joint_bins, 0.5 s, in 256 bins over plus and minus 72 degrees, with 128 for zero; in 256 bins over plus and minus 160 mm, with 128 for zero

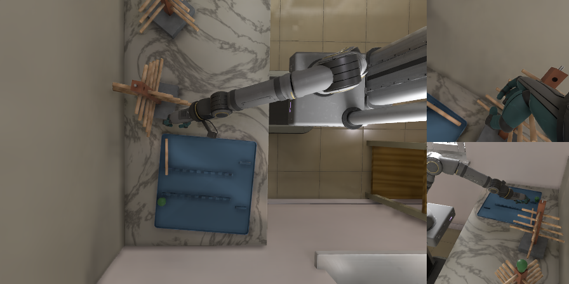R joints -31 29 -16 93 29 5 2, 627 201 233, 27 30 -91, 96 -7 26, 11, tips 15 23 91, 14 56 92, 5 37 62. Torso joints 570. Base. Camera 516 226 1106, -3 3 -100, -100 -1 3

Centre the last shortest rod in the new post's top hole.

144 167 155 98 124 118 124 34 128 128 128 128 128 128 128 128 128 128 128 128 128
